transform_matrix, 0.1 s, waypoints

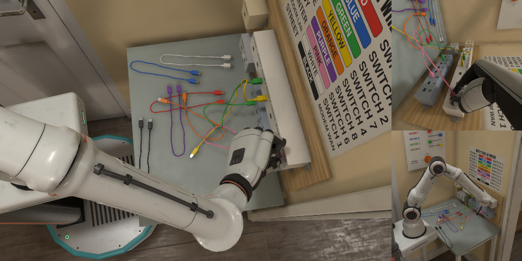R 676 -157 243, 75 -8 -65, 14 99 5, 0, tips 21 53 177, 22 82 179, 10 64 89, -14 61 80, -31 59 73. Camera 451 -270 920, 7 32 -95, 97 -24 -1
matrix: -0.641 0.143 0.754 0.676 0.131 0.988 -0.076 -0.157 -0.756 0.050 -0.652 0.243; gripper: 0.000; thumb: 0.021 0.053 0.177; index: 0.022 0.082 0.179; middle: 0.010 0.064 0.089; ring: -0.014 0.061 0.080; little: -0.031 0.059 0.073

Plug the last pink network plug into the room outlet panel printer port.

matrix: -0.638 0.148 0.756 0.683 0.133 0.988 -0.081 -0.160 -0.759 0.049 -0.649 0.242; gripper: 0.001; thumb: 0.024 0.083 0.165; index: 0.028 0.050 0.166
